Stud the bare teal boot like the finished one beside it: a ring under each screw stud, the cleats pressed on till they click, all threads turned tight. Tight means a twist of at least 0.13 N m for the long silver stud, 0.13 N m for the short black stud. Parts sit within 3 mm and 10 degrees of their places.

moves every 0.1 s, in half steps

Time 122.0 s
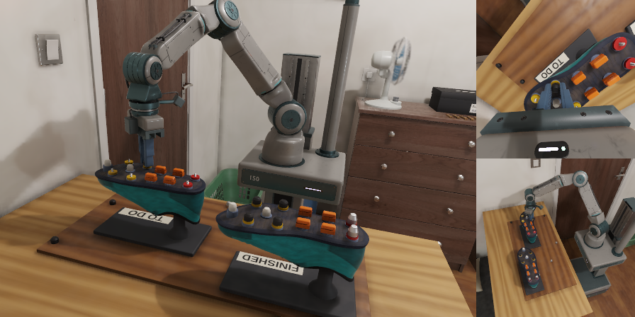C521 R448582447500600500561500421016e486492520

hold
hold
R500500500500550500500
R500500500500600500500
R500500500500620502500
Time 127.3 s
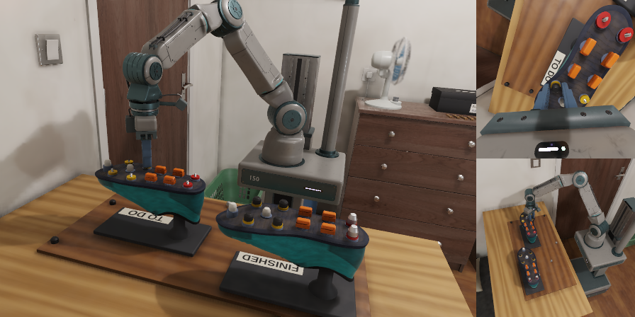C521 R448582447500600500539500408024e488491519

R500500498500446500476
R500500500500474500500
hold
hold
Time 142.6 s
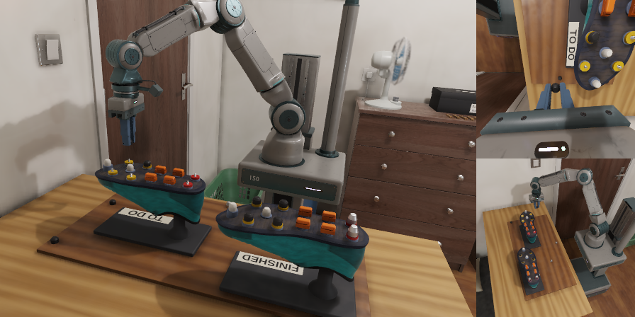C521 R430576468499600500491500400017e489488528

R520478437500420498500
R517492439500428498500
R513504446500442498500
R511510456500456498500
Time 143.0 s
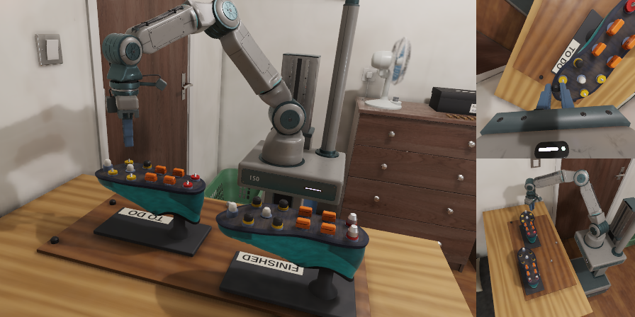C521 R434573455500600501543500410017e485492524

R507508475498476500500
R503502492498492500500
hold
hold
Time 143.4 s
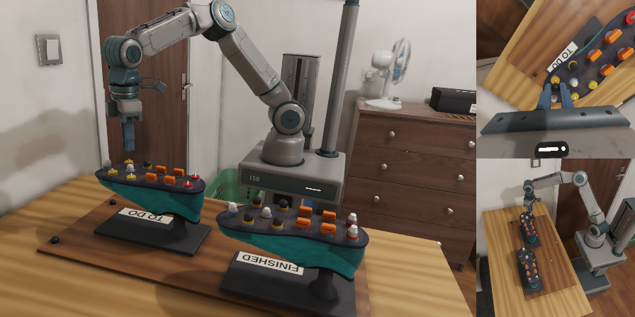C521 R435574452500600500553500415017e483493523

R498516500
R498528500
R500530500
R500524500
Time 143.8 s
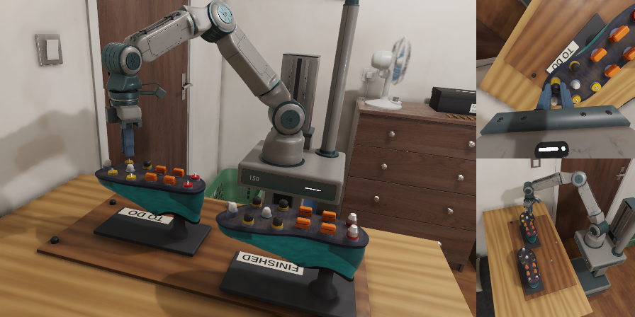C521 R435579452500600500553500415017e482495522

R500516500
R500512500
R500508500
R500510500
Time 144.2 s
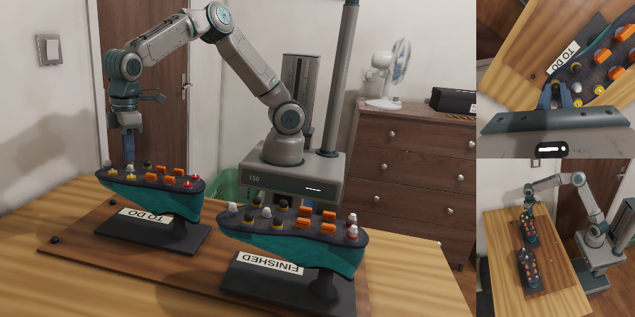C521 R435582452500600500553500415017e481495522

R500504500
hold
hold
R500504500502550502500
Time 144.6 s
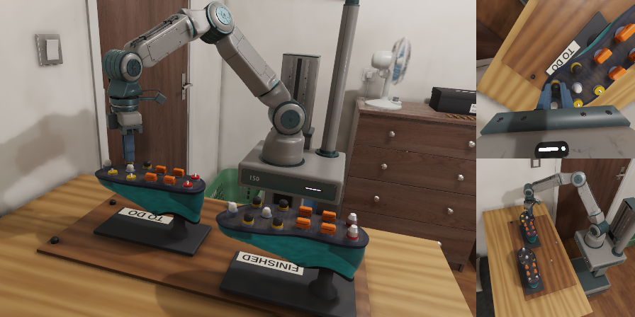C521 R435582452500600500553499415017e481495522

R500504500502600502500
R500504500502620502500e522486479
R500504500500622502500
R500504500502622502500
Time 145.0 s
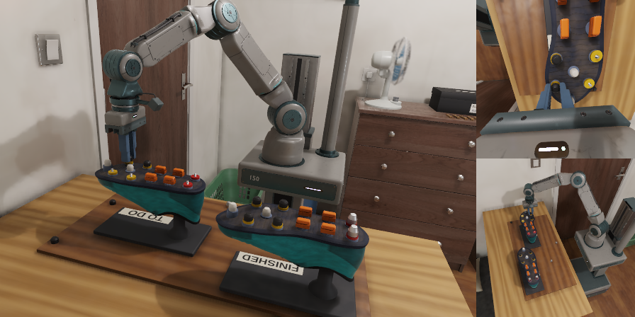C521 R435582452500600499476499403016e485492518

R500504500502622502500
R500504500500622500500
R500502500500622500500
R500502500502622500500
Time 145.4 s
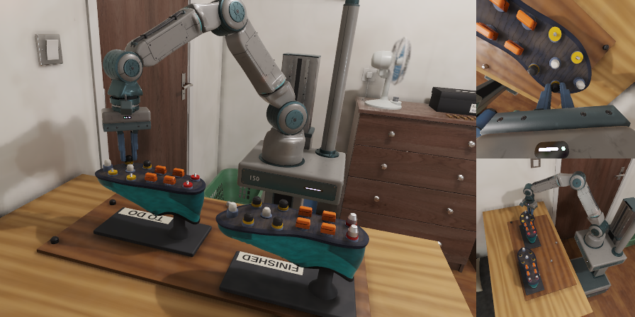C521 R435582452500600500405500469016e491490512

R500502500502622500500
R500502500500622500500
R500502500500622502500
R500502500502620500500e514498480
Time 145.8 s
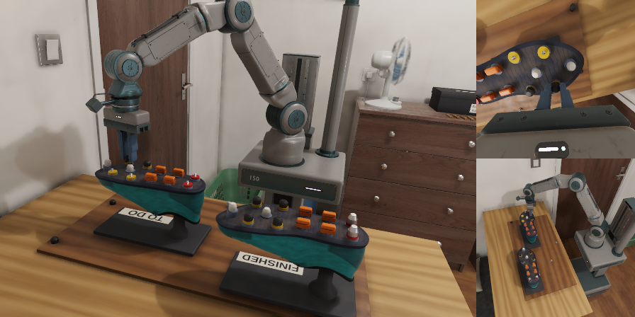C521 R435582452500600500417500556016e495489507

R500502500502620500500
R500502500500622500500
R500502500500622502500
R500502500502620502500
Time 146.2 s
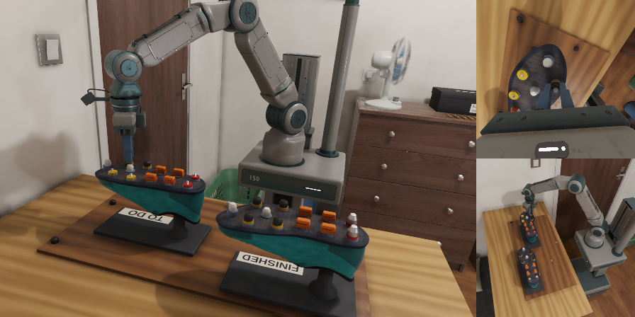C521 R435582452500600500492500600016e499488503

R500502500502620500500
R500502500500620500500
R500500500500620500500
R500500500502620500500
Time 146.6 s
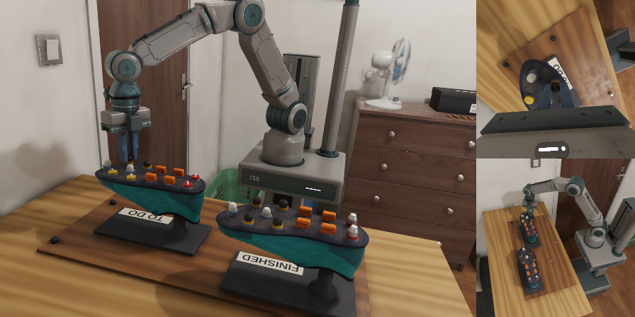C521 R435582452500600500573500568016e502488497

R500500500502620500500e514502480
R500500500502622500500
R500500500502616500500
R500500500502588500500
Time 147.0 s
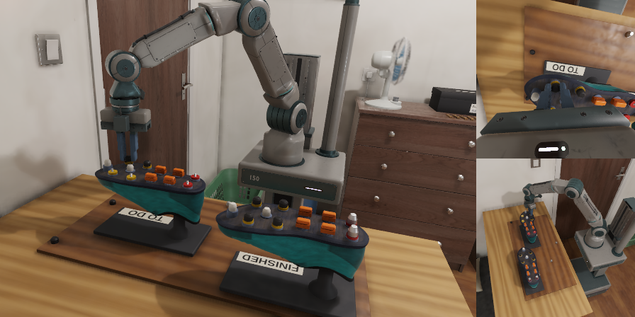C521 R435582452500600500600500498016e505489493

R500498500500546500510
R500498500500478500508
R500500502500416500500
R500500502500386500500
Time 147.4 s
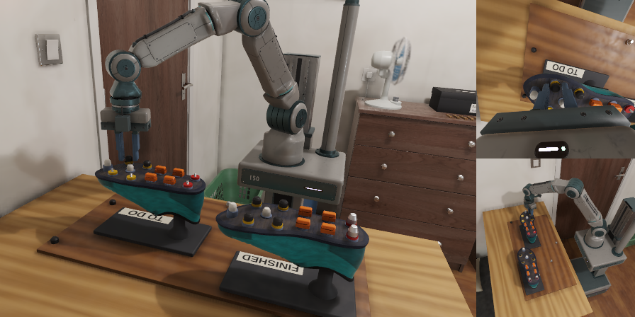C521 R435582452500600500598500518024e505489493

R500500500500380500500
R500500500500382500500
R500500500500382500500e481498529
R500500500500382500500
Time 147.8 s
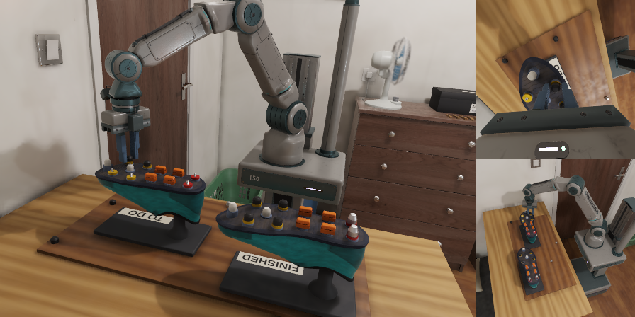C521 R435582452500600500548500588024e502488498

R500500500500382498500
R500500500500382498500
R500500500500382500500
R500500500500380500500
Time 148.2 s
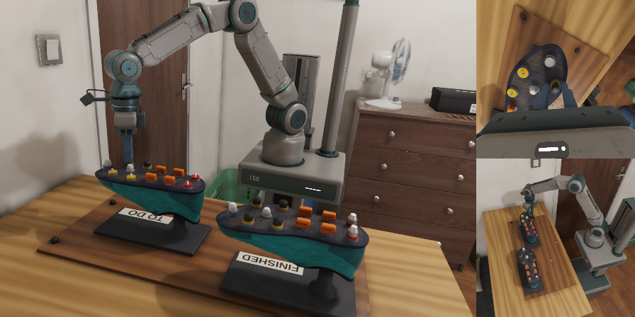C521 R435582452500600500463500593024e498488503

R502500500500380498500
R500500500500382498500
R500500500500382500500
R500500500500382500500e479504527
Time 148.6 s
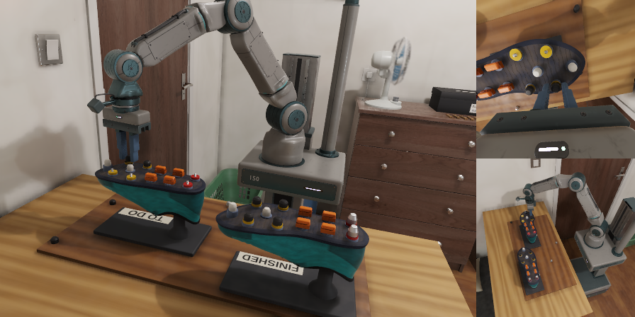C521 R435582452500600500405500530024e495489507

R500500500500382498500
R498500500500382498500
R500500500500390500500
R502500500500430500500
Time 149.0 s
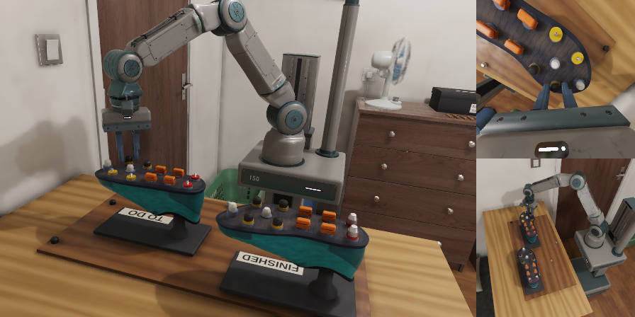C521 R435582452500600500410500457024e490490512

R500500500500474498475
hold
R500500500
hold
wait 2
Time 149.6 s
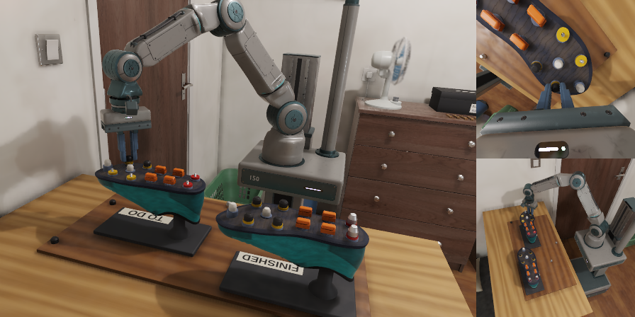C521 R435582452500600500415501447016e490490513

R500500500500550502500
R500500500500600502500
R500500500500618502500
R500500500500618502500
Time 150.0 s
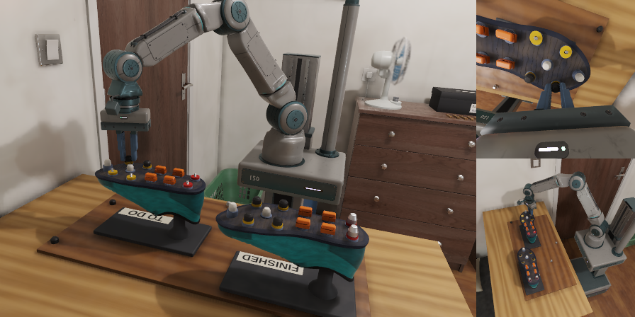C521 R435582452500600500400500502016e493489510

R500500500500618502500
R500500500500618502500
R500500500500618502500e514498484
R500500500500618502500
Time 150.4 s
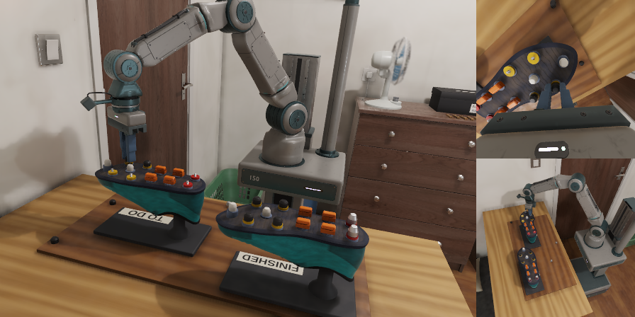C521 R435582452500600500438500578016e496489505

R500500500500618500500
R500500500500618500500
R500500500502618502500
R500500500502620500500
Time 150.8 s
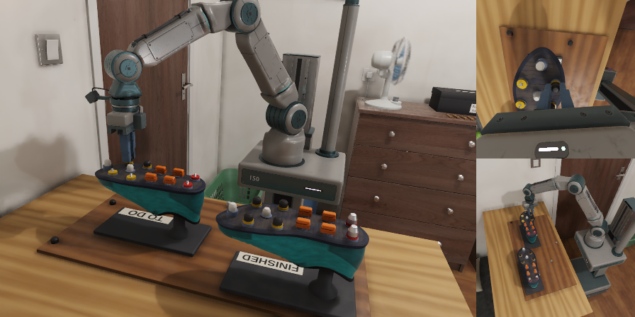C521 R435582452500600500521500598016e500488500

R500500500500620500500
R500500500500618502500
R500500500502618502500
R500500500502618500500
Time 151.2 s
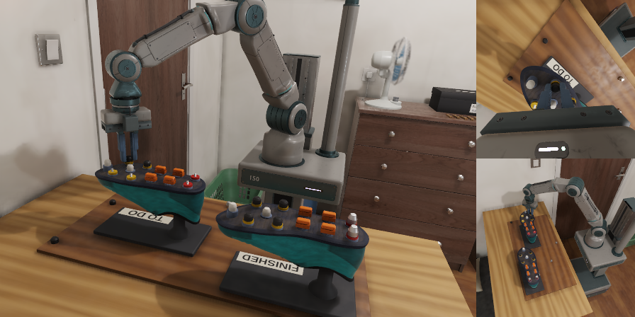C521 R435582452500600500589500545016e504489495

R500500500500618500500
R500500500500610500500e512502482
R500500500500570500500
R500500500500518500510
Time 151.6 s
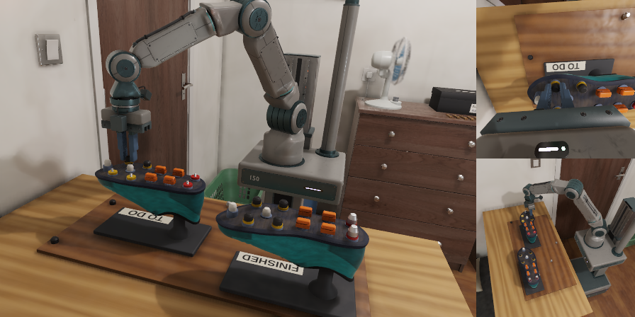C521 R435582452500600500597500474016e506489491

R500500500500454500508
R500500500500404500500
R500498502500382500500
R500500500500380500500
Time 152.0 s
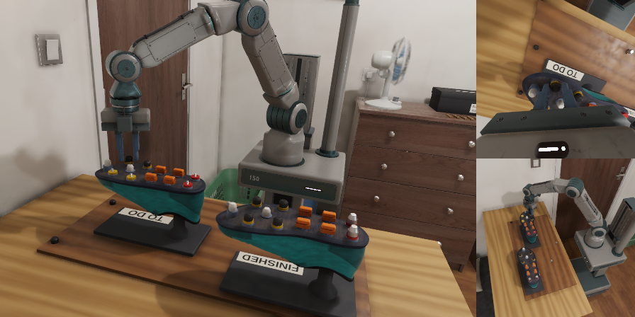C521 R435582452500600500595500530024e504489495

R500500500500380498500
R500500500500380498500
R500500500500380500500
R500500500500380500500e481498529
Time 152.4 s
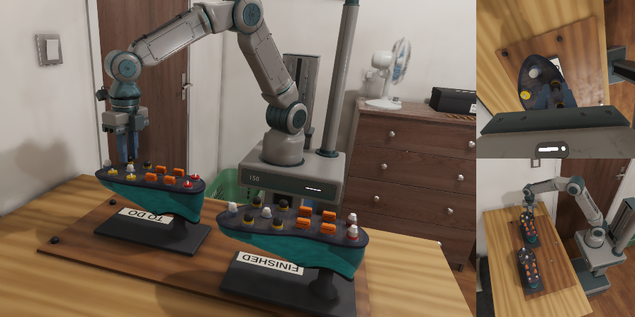C521 R435582452500600500536500593024e501488499

R500500500500378500500
R498500502500378498500
R502500500500380498500
R502500500500380500500
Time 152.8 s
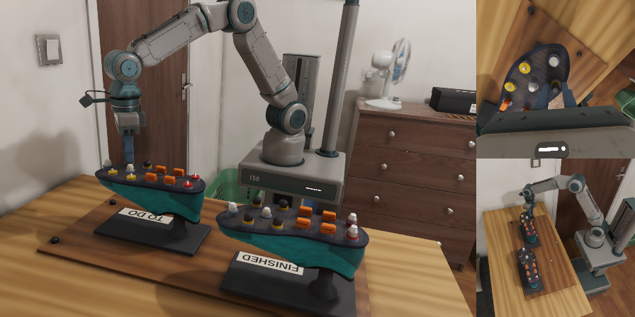C521 R435582452500600500449500586024e497488504

R500500500500380500500
R500500500500380498500
R500500500500380498500
R500500500500380500500e479506527
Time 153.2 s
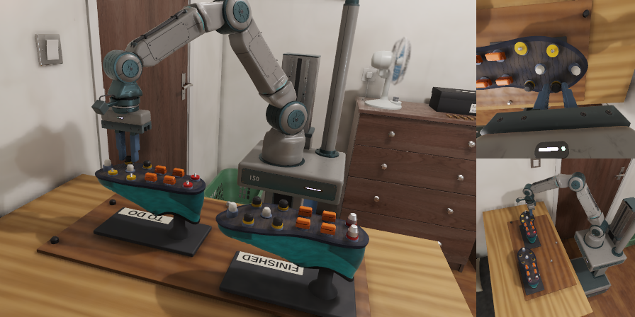C521 R435582452500600500401500514024e493489509

R500500500500380500500
R500500500500380498500
R500500500500380498500
R500500500500380498500
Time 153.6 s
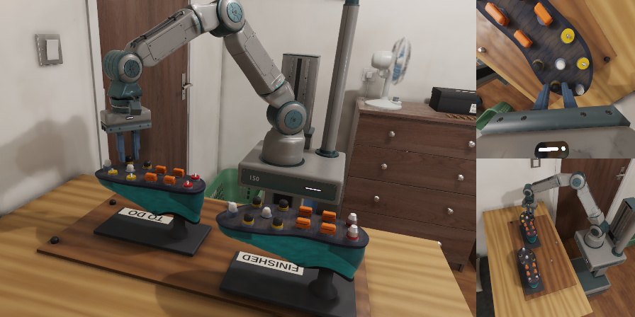C521 R435582452500600500427500431024e489491514

R500500500498380498500
R500500500498378500500
R500500502500378500500e475516527
R500500500500386500500
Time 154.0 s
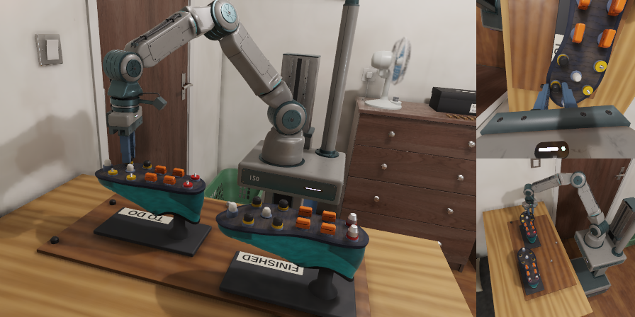C521 R435582452500600500509500400024e484494520

R498500500500414498500
R500500500500444498476
R502500500500474500500
R500500500500492500500
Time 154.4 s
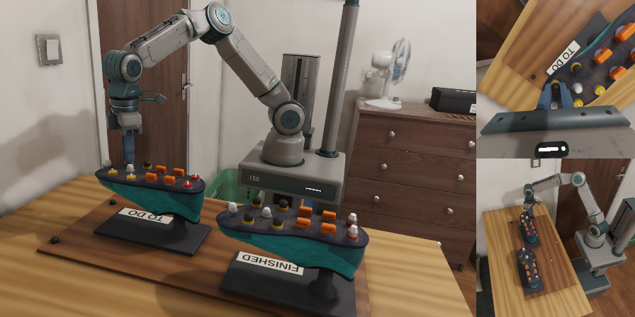C521 R435582452500600500553500415016e481496522

R500500500
hold
hold
R500500500500550500500
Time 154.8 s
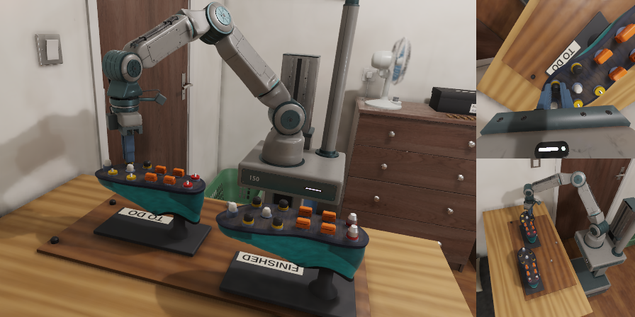C521 R435582452500600500550500413016e481496522

R500500500500600502500
R500500500500620502500
R500500500500620502500
R500500500500620502500
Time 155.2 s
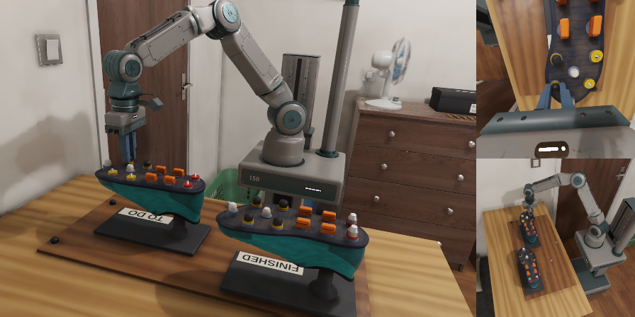C521 R435582452500600499465500406016e486492517

R500500500502620502500
R500500500502622500500
R500500500502622500500e516492480
R500500500502620500500
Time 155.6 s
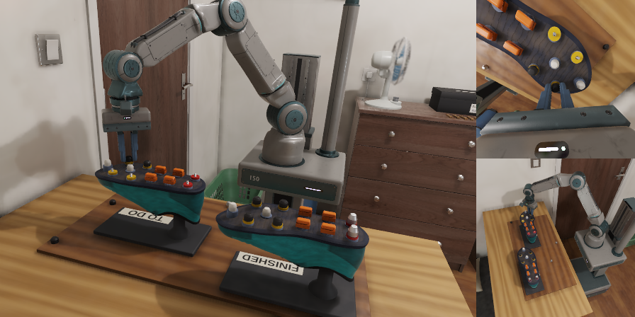C521 R435582452500600500409500460016e491490512

R500500500500620500500
R500500500500620502500
R500500500502620502500
R500500500500620500500
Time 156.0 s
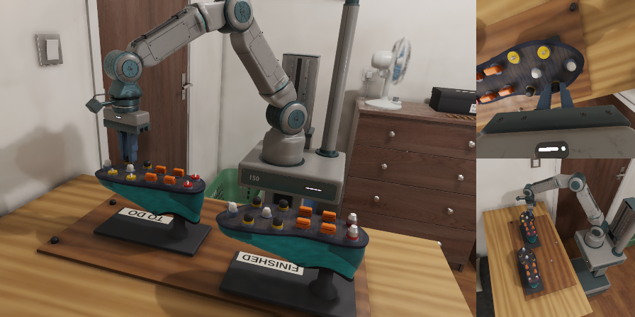C521 R435582452500600500411500546016e495489507

R500500500500620500500
R500500500500620500500
R500500500502622500500
R500500500502622500500
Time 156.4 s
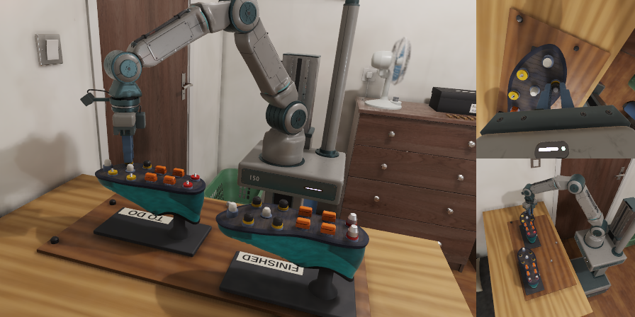C521 R435582452500600500492500600016e499488502

R500500500502620502500e514500482
R500500500502620502500
R500500500500620500500
R500500500500620500500
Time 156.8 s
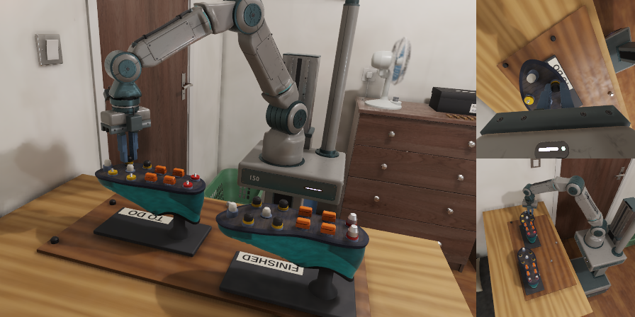C521 R435582452500600500573500568016e502488498

R500500500502620500500
R500500500502620500500
R500500500502616500500
R500500500502588500500
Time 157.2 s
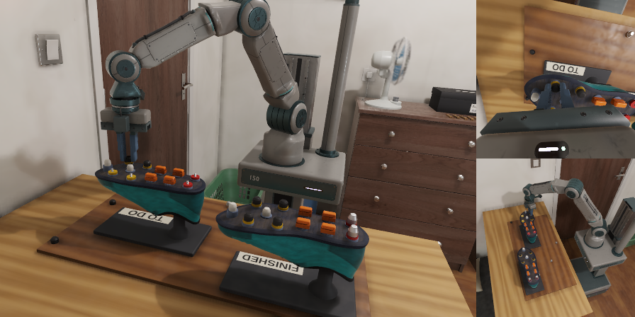C521 R435582452500600500599500489016e505489493

R500500500502546500510
R500500500500476500508
R500500500500414500500
R500498502500386500500
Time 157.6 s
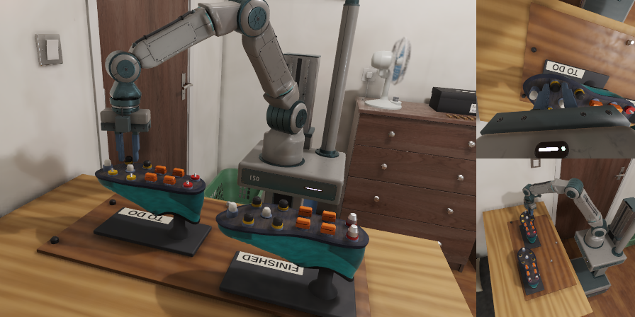C521 R435582452500600500598500519024e505489493

R500498500500380500500
R500500500500378500500e480496531
R500500500500378500500
R500500502500380498500
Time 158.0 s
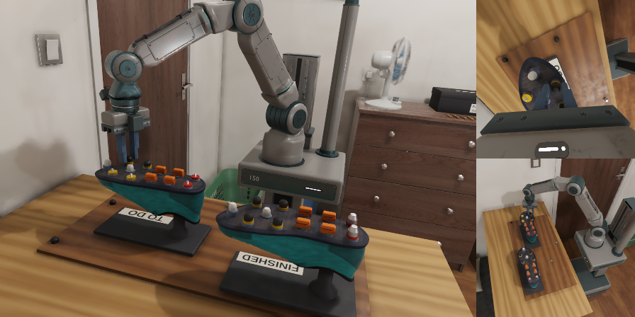C521 R435582452500600500546500589024e501488499

R502500500500380498500
R500500500500380498500
R500500500500380500500
R500500500498380500500
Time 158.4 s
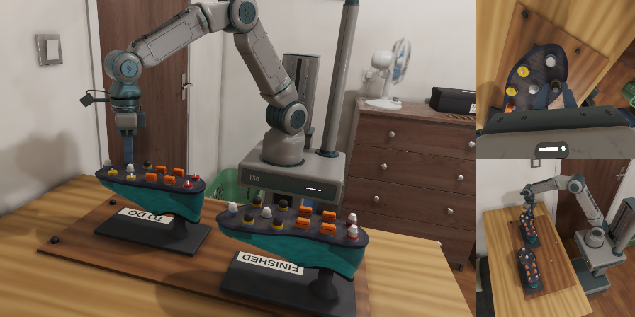C521 R435582452500600500459500591024e498488503

R500500500500380498500
R500500500500380498500
R500502500500378500500
R500500500500378500500e479506527
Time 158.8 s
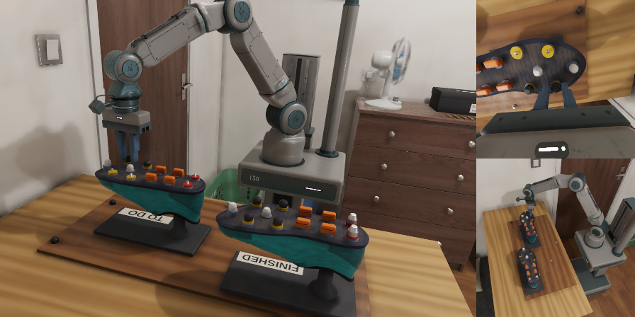C521 R435582452500600500403500524024e494489508

R500500500500380500500
R498500500500380498500
R502500500500380498500
R502500500500380498500
